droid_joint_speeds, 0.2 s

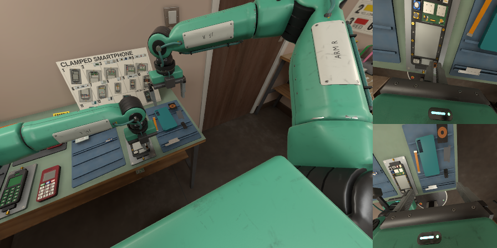R joints 120 36 -117 104 -69 77 -119, 566 -172 197, 0 -1 -100, -1 -100 1, 110. L joints 83 16 -94 104 -98 86 -93, 497 -25 41, 0 0 -100, 0 -100 0, 8. Torso joints 585. Base. Camera 126 -36 553, 60 -29 -75, -44 -90 0

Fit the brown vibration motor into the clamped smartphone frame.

[0.00, 0.00, 0.00, 0.00, 0.00, 0.00, 0.00, 0.00, -0.03, -0.01, -0.02, -0.01, -0.03, -0.02, 0.00, 0.94, 0.000, 0.000, 0.000, 0.00]
